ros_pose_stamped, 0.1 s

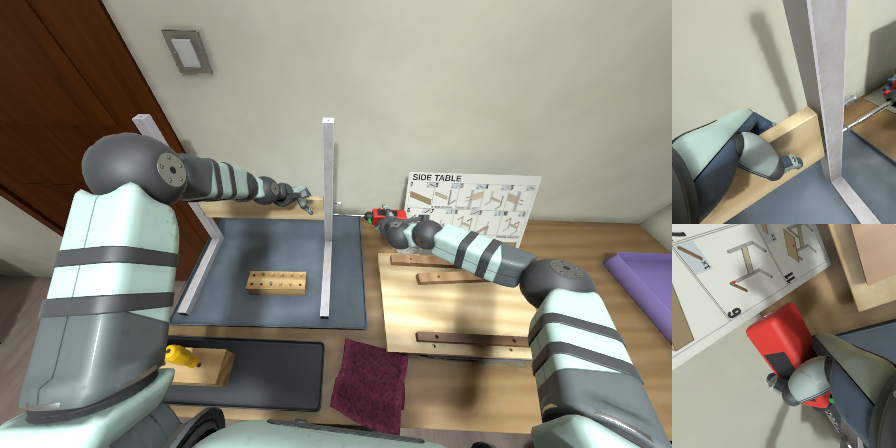R 705 -84 161, 98 20 5, 5 1 -100, 7, tips 16 28 100, 18 51 102, 4 45 101, -10 53 101. L 665 148 184, 2 -47 -88, -100 -4 0, 9, tips 11 -22 104, 17 -43 105, 3 -43 105, -10 -43 102. Base. Head 6 48. Camera 160 25 698, 65 6 -76, 10 -100 1
right_pose: {position: {x: 0.7054, y: -0.0843, z: 0.1612}, orientation: {x: -0.533, y: 0.434, z: -0.459, w: 0.563}}
right_gripper: {position: 0.0070}
right_thumb: {thumb_x: 0.0161, thumb_y: 0.0282, thumb_z: 0.1003}
right_index: {index_x: 0.0175, index_y: 0.0511, index_z: 0.1022}
right_middle: {middle_x: 0.0043, middle_y: 0.0446, middle_z: 0.1013}
right_ring: {ring_x: -0.0103, ring_y: 0.0527, ring_z: 0.1011}
left_pose: {position: {x: 0.6649, y: 0.1478, z: 0.1839}, orientation: {x: 0.700, y: -0.672, z: 0.176, w: 0.167}}
left_gripper: {position: 0.0092}
left_thumb: {thumb_x: 0.0105, thumb_y: -0.0215, thumb_z: 0.1042}
left_index: {index_x: 0.0174, index_y: -0.0433, index_z: 0.1045}
left_middle: {middle_x: 0.0031, middle_y: -0.0434, middle_z: 0.1054}
left_ring: {ring_x: -0.0104, ring_y: -0.0433, ring_z: 0.1024}
base: {forward: 0.0000, left: 0.0000, turn_left: 0.000}
head: {pan: 0.097, tilt: 0.835}

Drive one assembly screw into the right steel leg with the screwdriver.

right_pose: {position: {x: 0.7051, y: -0.0840, z: 0.1622}, orientation: {x: -0.534, y: 0.435, z: -0.457, w: 0.563}}
right_gripper: {position: 0.0000}
right_thumb: {thumb_x: 0.0200, thumb_y: 0.0622, thumb_z: 0.0803}
right_index: {index_x: 0.0166, index_y: 0.0282, index_z: 0.0922}
right_middle: {middle_x: 0.0043, middle_y: 0.0373, middle_z: 0.0985}
right_ring: {ring_x: -0.0103, ring_y: 0.0478, ring_z: 0.1001}
left_pose: {position: {x: 0.6643, y: 0.1478, z: 0.1843}, orientation: {x: 0.700, y: -0.672, z: 0.175, w: 0.168}}
left_gripper: {position: 0.0000}
left_thumb: {thumb_x: 0.0190, thumb_y: -0.0705, thumb_z: 0.0722}
left_index: {index_x: 0.0155, index_y: -0.0172, index_z: 0.0868}
left_middle: {middle_x: 0.0043, middle_y: -0.0269, middle_z: 0.0953}
left_ring: {ring_x: -0.0092, ring_y: -0.0355, ring_z: 0.0986}
base: {forward: -0.0001, left: 0.0000, turn_left: 0.001}
